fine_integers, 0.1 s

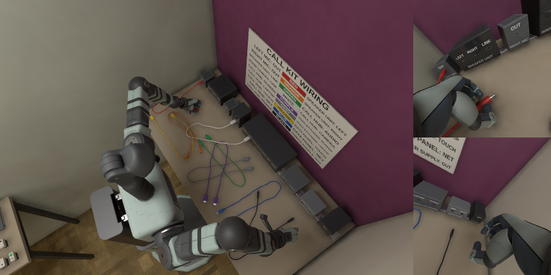R 484 -298 207, 8 20 -98, 94 -34 1, 11, tips 14 23 90, 15 56 91, 6 37 62, -8 34 55. L 403 518 -3, 16 -26 -95, -85 -53 0, 12, tips 16 -22 90, 14 -57 91, 5 -37 62, -9 -34 55. Base. Camera 238 -322 1411, 9 41 -91, 91 -39 -9
48373,-29846,20681,-24568,-17341,-2778,1094,1431,2285,9011,1467,5583,9144,554,3693,6184,-824,3377,5511,40326,51846,-297,25892,-14361,4103,1243,1554,-2165,9010,1438,-5654,9100,545,-3682,6228,-875,-3374,5492,0,0,0

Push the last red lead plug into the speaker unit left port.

48400,-29764,20711,-24568,-17338,-2775,1072,1425,2304,9009,1466,5575,9147,555,3701,6187,-826,3376,5521,39915,51969,-687,25879,-14351,3995,1442,1154,-2065,9110,1355,-5873,9278,546,-3688,6181,-875,-3374,5502,4,0,0
